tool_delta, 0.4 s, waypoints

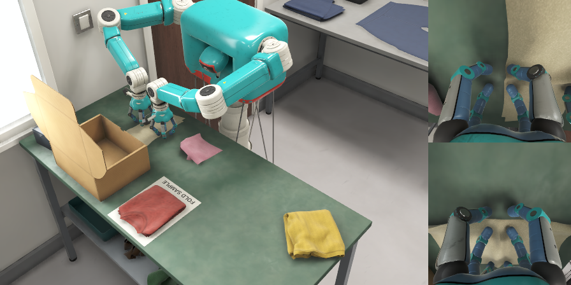R -340 1243 1634, -3 100 2, 100 2 7, 36, tips 0 -24 123, 25 0 123, 0 25 123, -25 0 123. L -238 1243 1544, 2 100 -2, -100 2 -7, 34, tips 0 24 123, 23 0 124, 0 -23 124, -25 0 123. Base. Camera 1257, -2 64 76, 100 3 0

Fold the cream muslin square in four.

R498503501500501500487t500508500i492500500m500494500r507500500 L498503503500500500484t500492500i491500499m500510499r507500500 B500500500
